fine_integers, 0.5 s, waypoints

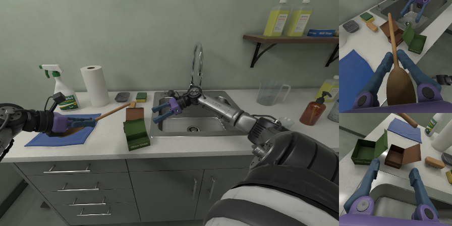R 543 -447 985, 57 71 -42, 79 -62 3, 74. L 615 -182 1048, 4 -86 -51, -98 -13 13, 9. Camera 100 -66 1370, 57 -62 -54, -73 -68 0
54322,-44701,98547,-20799,-10320,-13528,7391,61487,-18175,104777,17305,-14147,8502,895

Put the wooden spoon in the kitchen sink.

59946,-41097,106965,-20659,-13959,-10639,7790,62573,-17278,105325,15740,-15744,9159,0
